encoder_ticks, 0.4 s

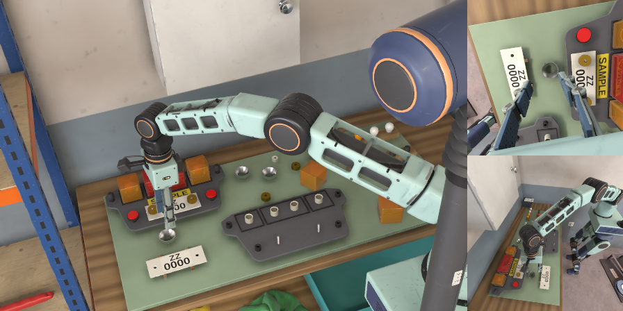R joints -44 67 -1 45 4 66 125, 522 491 120, -1 7 -100, 99 12 0, 55. Torso joints 428. Base. Camera -565 561 1187, 74 -18 -64, -30 -95 -8
1549,2806,2041,2556,2093,2804,3471,55,428,0,0,2048

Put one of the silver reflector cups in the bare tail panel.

1544,2848,2027,2532,2107,2767,3536,55,428,0,0,2048
